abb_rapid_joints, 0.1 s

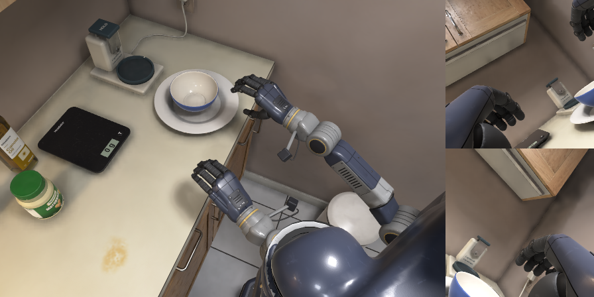R joints -36 13 8 97 6 -18 -9, 561 76 158, 72 40 -57, 48 30 82, 59, tips 15 10 124, 21 84 125, 4 84 125, -13 85 121, -28 87 110. L joints -45 -36 8 123 -90 -59 95, 401 224 107, 77 29 -57, -54 -20 -82, 50, tips 15 -14 124, 21 -79 125, 3 -80 125, -13 -80 122, -28 -82 109. Torso joints 650. Camera 47 369 837, 48 -23 -84, -37 -93 5
T_ROB_R: MoveAbsJ [-35.7,13.0,8.0,96.9,6.3,-17.5,-9.1], vmax, fine, tool0;
T_ROB_R: g_MoveTo 59.3;
T_ROB_R: Set_thumb [15.1,9.8,123.9];
T_ROB_R: Set_index [21.4,84.1,124.9];
T_ROB_R: Set_middle [3.8,84.1,125.2];
T_ROB_R: Set_ring [-12.7,84.7,121.4];
T_ROB_R: Set_little [-27.6,86.7,109.6];
T_ROB_L: MoveAbsJ [-45.2,-36.4,7.7,122.7,-90.0,-59.4,95.0], vmax, fine, tool0;
T_ROB_L: g_MoveTo 50.0;
T_ROB_L: Set_thumb [15.1,-14.4,124.3];
T_ROB_L: Set_index [20.8,-79.0,125.1];
T_ROB_L: Set_middle [3.5,-79.7,124.9];
T_ROB_L: Set_ring [-12.9,-79.5,121.6];
T_ROB_L: Set_little [-27.5,-82.2,108.8];
Set_torso [649.8];

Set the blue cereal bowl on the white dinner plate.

T_ROB_R: MoveAbsJ [-36.3,10.4,8.6,101.7,5.7,-19.9,-7.1], vmax, fine, tool0;
T_ROB_R: g_MoveTo 59.7;
T_ROB_R: Set_thumb [15.1,9.3,123.9];
T_ROB_R: Set_index [21.4,84.4,124.9];
T_ROB_R: Set_middle [3.6,84.4,125.1];
T_ROB_R: Set_ring [-12.7,85.3,121.3];
T_ROB_R: Set_little [-27.5,86.7,109.7];
T_ROB_L: MoveAbsJ [-45.2,-36.3,7.8,122.6,-89.9,-59.3,94.9], vmax, fine, tool0;
T_ROB_L: g_MoveTo 50.1;
T_ROB_L: Set_thumb [15.2,-14.2,124.3];
T_ROB_L: Set_index [20.8,-79.1,125.1];
T_ROB_L: Set_middle [3.5,-79.7,124.8];
T_ROB_L: Set_ring [-12.9,-79.7,121.7];
T_ROB_L: Set_little [-27.4,-82.3,108.7];
